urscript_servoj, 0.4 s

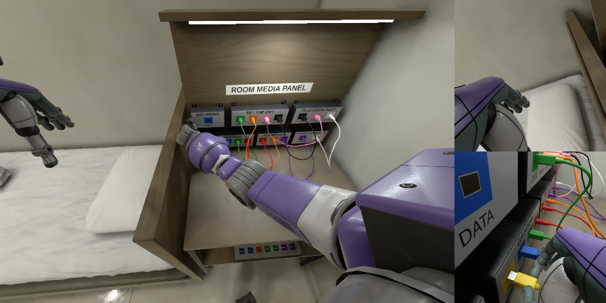R joints 65 -1 -24 46 -28 -94 138, 623 -234 860, 45 -17 -88, -38 -92 -2, 4, tips 19 33 107, 18 59 109, 7 45 63, -10 43 55. L joints 98 45 -50 122 63 -107 61, 467 153 1187, 0 0 -100, -100 0 0, 96, tips 15 12 123, 21 -106 124, 4 -106 125, -13 -107 122. Torso joints 484. Base. Head -27 46. Camera 129 -36 1377, 62 -31 -72, -45 -89 0
servoj([1.1301, -0.0114, -0.4104, 0.8043, -0.4953, -1.6434, 2.4126]) # right
rq_move(244) # right
set_thumb([0.019, 0.033, 0.107]) # right
set_index([0.018, 0.059, 0.109]) # right
set_middle([0.007, 0.045, 0.063]) # right
set_ring([-0.010, 0.043, 0.055]) # right
servoj([1.7083, 0.7858, -0.8680, 2.1222, 1.0987, -1.8740, 1.0570]) # left
rq_move(0) # left
set_thumb([0.015, 0.012, 0.123]) # left
set_index([0.021, -0.106, 0.124]) # left
set_middle([0.004, -0.106, 0.125]) # left
set_ring([-0.013, -0.107, 0.122]) # left
set_torso([0.484])
set_base([0.000, 0.000, 0.0000])
set_head([-0.4670, 0.7987])

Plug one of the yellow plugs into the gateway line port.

servoj([1.1763, -0.0198, -0.4035, 0.7175, -0.4922, -1.5988, 2.4246]) # right
rq_move(255) # right
set_thumb([0.023, 0.061, 0.086]) # right
set_index([0.025, 0.031, 0.086]) # right
set_ring([-0.010, 0.044, 0.055]) # right
servoj([1.7083, 0.7835, -0.8698, 2.1192, 1.0970, -1.8733, 1.0561]) # left
